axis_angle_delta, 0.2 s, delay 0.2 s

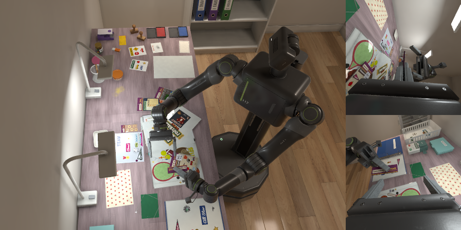R 615 -230 231, 55 59 -60, 64 -75 -15, 110. L 627 -133 209, -2 -98 -20, 3 -20 98, 2. Camera 1161 189 1596, -46 -32 -83, -63 77 5

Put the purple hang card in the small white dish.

right position: -0.5 1.7 0.1; rotation: 0.52 -0.14 0.84 4.8
left position: 1.7 -4.8 -1.6; rotation: 0.51 -0.16 0.85 0.4; gripper: 0.0
